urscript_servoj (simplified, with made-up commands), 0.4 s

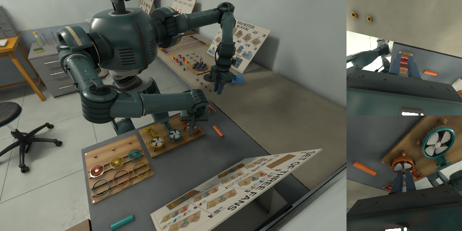R joints 87 12 -104 85 -70 66 -71, 403 48 50, -27 26 -93, -68 -73 -1, 10. L joints 110 68 -122 125 -91 75 130, 361 284 91, 0 -1 -100, 97 -25 0, 19. Torso joints 378. Base. Camera 730 -356 592, -54 48 -69, 67 74 -2
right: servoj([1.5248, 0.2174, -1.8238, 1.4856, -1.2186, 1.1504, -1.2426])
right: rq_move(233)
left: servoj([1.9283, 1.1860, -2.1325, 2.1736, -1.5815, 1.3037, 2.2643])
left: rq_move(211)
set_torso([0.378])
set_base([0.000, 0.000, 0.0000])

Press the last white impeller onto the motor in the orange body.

right: servoj([1.5165, 0.2153, -1.8291, 1.4846, -1.2260, 1.1397, -1.2356])
right: rq_move(255)
